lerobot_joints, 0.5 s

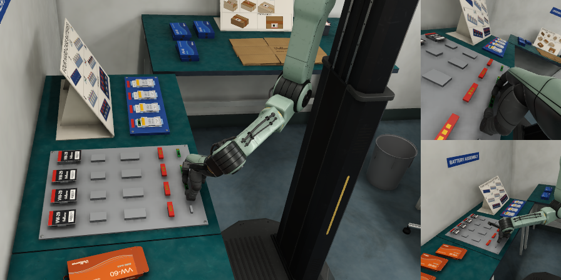R joints -42 -5 94 -37 -104 135, 407 103 6, 26 0 -96, -3 -100 0, 22, tips 22 27 129, 23 84 130, 8 53 83, -13 49 74. Torso joints 771. Base. Camera 628 1054 911, -23 -77 -59, -97 21 9
{"j1.pos": -42.2, "j2.pos": -5.5, "j3.pos": 93.6, "j4.pos": -36.6, "j5.pos": -103.7, "j6.pos": 135.0, "grip.pos": 19, "thumb_x.pos": 21.9, "thumb_y.pos": 27.1, "thumb_z.pos": 128.5, "index_x.pos": 22.6, "index_y.pos": 83.5, "index_z.pos": 130.1, "middle_x.pos": 8.2, "middle_y.pos": 52.5, "middle_z.pos": 82.9, "ring_x.pos": -13.3, "ring_y.pos": 49.5, "ring_z.pos": 74.1, "t1.pos": 771.2, "forward.pos": 0.0, "left.pos": 0.0, "turn_left.pos": 0.0}

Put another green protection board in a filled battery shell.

{"j1.pos": -37.4, "j2.pos": -7.6, "j3.pos": 100.7, "j4.pos": -38.3, "j5.pos": -105.0, "j6.pos": 127.6, "grip.pos": 16, "thumb_x.pos": 21.9, "thumb_y.pos": 29.1, "thumb_z.pos": 128.5, "index_x.pos": 23.6, "index_y.pos": 80.1, "index_z.pos": 129.7, "middle_x.pos": 8.1, "middle_y.pos": 52.5, "middle_z.pos": 82.8, "ring_x.pos": -13.3, "ring_y.pos": 49.5, "ring_z.pos": 74.1, "t1.pos": 771.2, "forward.pos": 0.0, "left.pos": 0.0, "turn_left.pos": 0.0}
